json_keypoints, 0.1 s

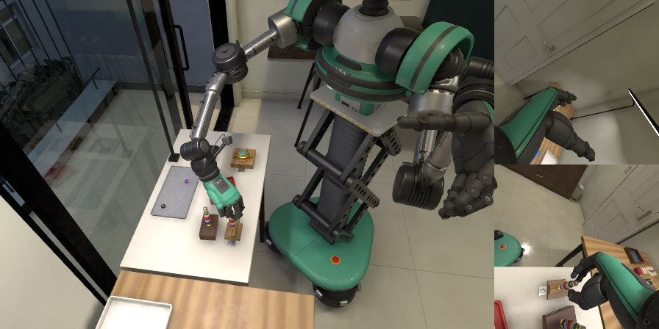R 527 0 115, 1 -5 -100, -16 99 -5, 21, tips 15 29 124, 23 65 125, 6 65 125, -10 40 66, -22 39 59. L 476 415 612, 95 -30 6, -30 -90 31, 96, tips 15 12 123, 21 -106 124, 4 -106 125, -13 -107 122, -28 -104 102. Camera 821 504 912, -41 -56 -72, -78 62 -4
{"right": {"points": [525.9, 5.7, 234.7, 530.6, -20.3, 115.8, 524.2, 19.7, 113.8], "thumb": [14.7, 29.3, 124.0], "index": [23.5, 64.6, 125.1], "middle": [5.9, 65.1, 125.3], "ring": [-9.7, 40.1, 65.7], "little": [-21.5, 38.9, 59.2]}, "left": {"points": [362.2, 451.1, 605.0, 459.0, 363.0, 630.1, 494.0, 467.6, 594.2], "thumb": [15.0, 12.0, 123.1], "index": [21.1, -105.6, 124.2], "middle": [4.0, -106.2, 125.3], "ring": [-12.6, -106.9, 121.5], "little": [-28.1, -104.4, 102.2]}}

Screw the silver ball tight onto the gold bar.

{"right": {"points": [523.4, 5.4, 234.3, 537.3, -17.1, 115.5, 517.8, 18.7, 113.4], "thumb": [14.8, 29.4, 124.0], "middle": [5.9, 65.2, 125.3], "ring": [-9.7, 40.1, 65.9], "little": [-21.4, 38.8, 58.3]}, "left": {"points": [362.3, 451.9, 604.6, 459.1, 363.8, 629.8, 494.2, 468.4, 593.9]}}
